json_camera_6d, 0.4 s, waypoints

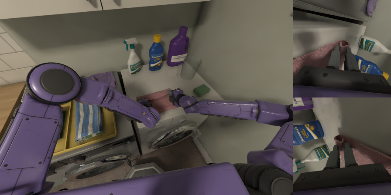R 153 -29 698, -28 -31 91, 17 92 37, 17. L -43 25 656, -28 -31 91, -17 -92 -36, 17. Base. Head -8 52. Camera 564, 0 -61 -79
{"right": {"position": [0.153, -0.029, 0.698], "rotation": [0.945, -0.255, 0.205, 0.167, 0.916, 0.366], "gripper": 0.017}, "left": {"position": [-0.043, 0.025, 0.656], "rotation": [-0.945, 0.255, -0.203, -0.169, -0.916, -0.363], "gripper": 0.017}, "base": [0.000, 0.000, 0.000], "head": [-0.140, 0.909]}

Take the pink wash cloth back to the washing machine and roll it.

{"right": {"position": [0.195, -0.031, 0.695], "rotation": [0.945, -0.253, 0.206, 0.181, 0.933, 0.311], "gripper": 0.017}, "left": {"position": [-0.076, 0.044, 0.637], "rotation": [-0.946, 0.256, -0.200, -0.186, -0.931, -0.313], "gripper": 0.017}, "base": [0.000, 0.000, 0.000], "head": [-0.140, 0.909]}
